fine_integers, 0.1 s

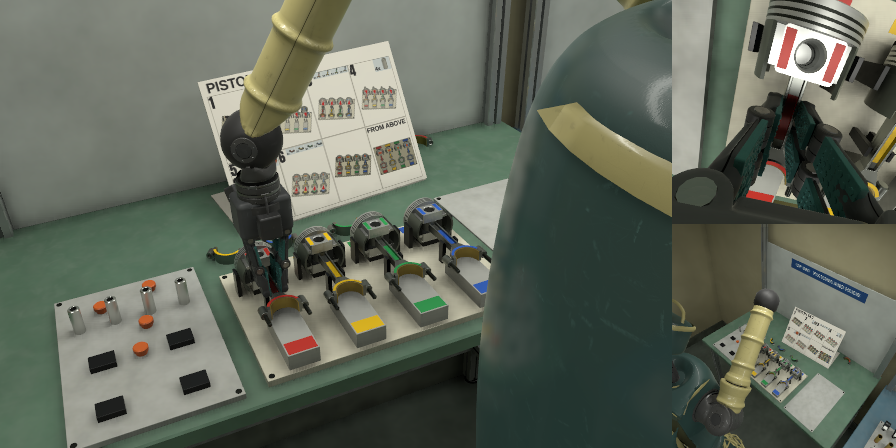R 665 44 62, -4 1 -100, -20 -98 0, 15. Base. Camera -108 410 675, 72 -46 -52, -56 -82 -5
66472,4416,6218,-31159,3201,670,1472,0,0,0

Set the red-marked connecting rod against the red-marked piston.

66450,4406,6327,-31204,3210,593,0,8,1,0
